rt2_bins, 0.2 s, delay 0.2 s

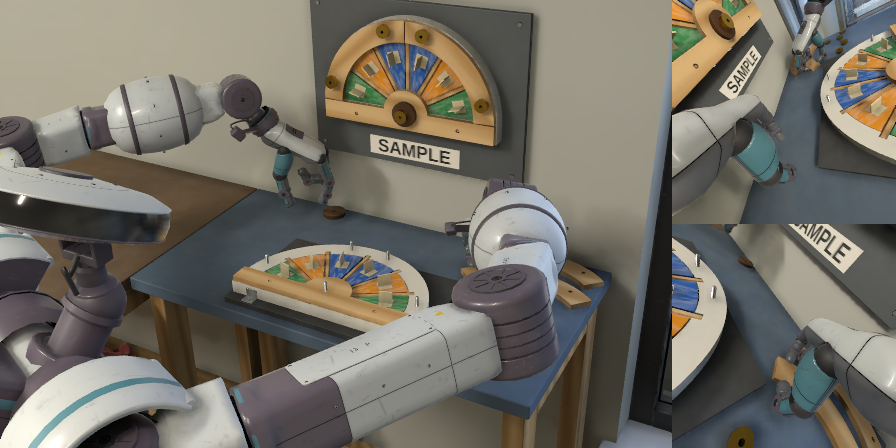R 939 95 839, 2 3 -100, 54 84 4, 19, tips 24 30 133, 25 86 135, 9 54 80. L 793 445 928, 2 0 -100, -81 59 -2, 29, tips 21 -24 153, 22 -91 154, 9 -55 92. Camera -110 -924 1755, 51 72 -48, 80 -60 -5

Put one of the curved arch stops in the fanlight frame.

0 124 126 128 128 128 128 244 128 128 128 128 128 128 128 128 128 128 128 128 128 128 128 193 128 128 128 128 128 128 128 128 128
